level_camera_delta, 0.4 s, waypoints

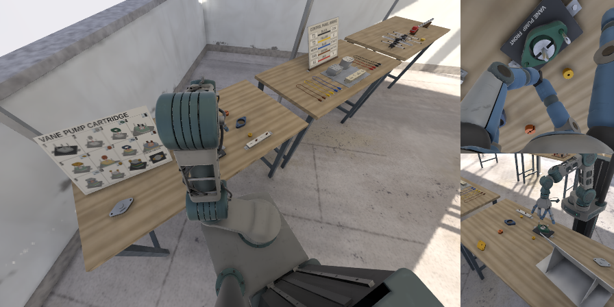R -96 577 480, -4 99 10, -60 -10 80, 1, tips 0 -10 157, 102 0 155, 0 10 157, -98 0 155. Base. Camera 718, 0 83 56, 100 0 0

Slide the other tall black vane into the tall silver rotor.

R470531488489500495499t500505497i505500497m500491495r500500500
